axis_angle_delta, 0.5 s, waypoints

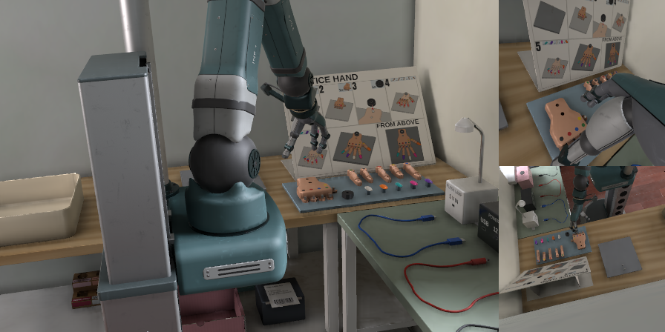R 300 436 142, -25 23 -94, 85 52 -9, 94, tips 15 -7 125, 21 102 126, 4 103 126. Base. Camera -39 -938 591, 14 94 -32, 98 -17 -6

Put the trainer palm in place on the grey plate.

position: 3.4 3.7 -9.9; rotation: 0.79 0.07 -0.61 19.6; gripper: 9.5; thumb: 0.0 -0.2 0.0; index: 0.0 0.1 0.0; middle: 0.0 0.0 0.0
base: 0.0 0.0 0.0
